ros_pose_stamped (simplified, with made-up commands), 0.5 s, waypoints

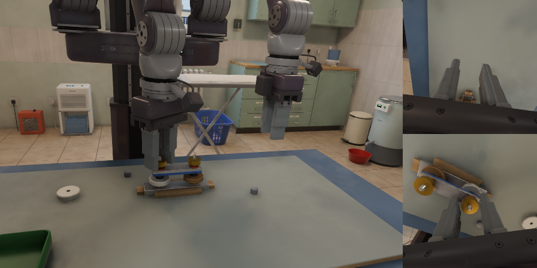R 472 -10 79, -1 0 -100, 60 -80 -1, 33. L 451 232 121, 0 0 -100, 100 -1 0, 33. Base. Camera 952 -72 308, -90 26 -34, 26 96 6
right_pose: {position: {x: 0.4722, y: -0.0101, z: 0.0787}, orientation: {x: -0.949, y: -0.317, z: 0.006, w: 0.002}}
right_gripper: {position: 0.0326}
left_pose: {position: {x: 0.4511, y: 0.2325, z: 0.1213}, orientation: {x: 0.710, y: 0.704, z: 0.000, w: 0.002}}
left_gripper: {position: 0.0327}
base: {forward: 0.0000, left: 0.0000, turn_left: 0.000}

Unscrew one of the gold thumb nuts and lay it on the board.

right_pose: {position: {x: 0.4720, y: -0.0097, z: 0.0791}, orientation: {x: -0.760, y: -0.649, z: 0.006, w: 0.001}}
right_gripper: {position: 0.0206}
left_pose: {position: {x: 0.4510, y: 0.2325, z: 0.1214}, orientation: {x: 0.710, y: 0.704, z: 0.000, w: 0.002}}
base: {forward: 0.0002, left: -0.0002, turn_left: 0.000}
